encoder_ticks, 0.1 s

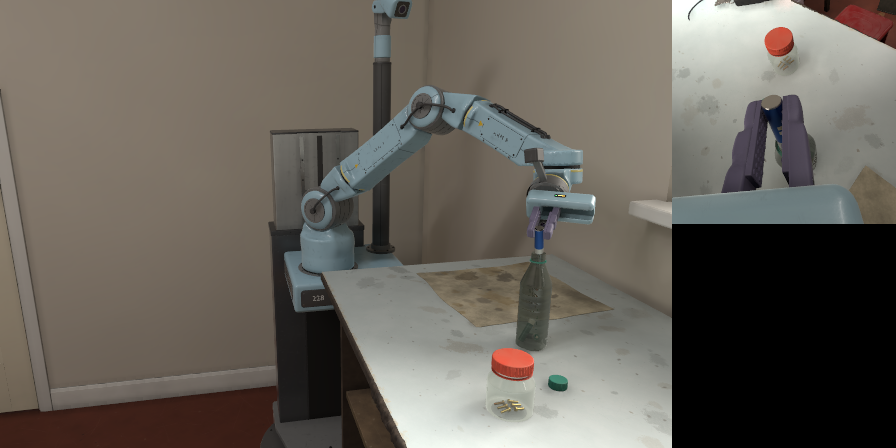R joints -46 45 -21 71 -78 70 -96, 702 238 1129, 69 -60 -41, -65 -76 0, 13. Torso joints 527. Base. Camera 1479 -235 1367, -95 17 -25, 18 98 -1
1529,2560,1813,2852,1158,2839,956,13,527,0,0,2048

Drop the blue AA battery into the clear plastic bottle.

1508,2569,1786,2870,1119,2835,1005,0,527,0,0,2048
